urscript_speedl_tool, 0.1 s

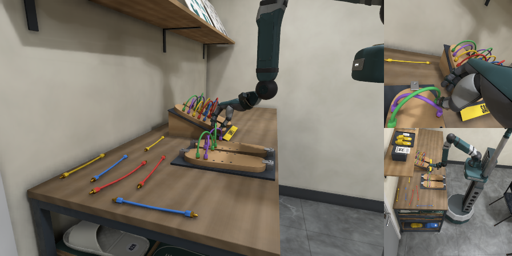R 104 217 901, -45 89 -5, -52 -22 82, 23, tips 14 25 125, 24 63 125, 6 63 125. Base. Camera 307, 0 25 97, 100 -1 0

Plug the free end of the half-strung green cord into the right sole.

speedl(in_tool([0.032, 0.049, -0.091, 0.22, -0.39, -0.38]), a=5)
rq_move(204)
set_thumb([0.006, 0.020, -0.003])
set_index([0.000, 0.000, 0.000])
set_middle([0.000, 0.000, 0.000])
set_base([0.000, 0.000, 0.00])
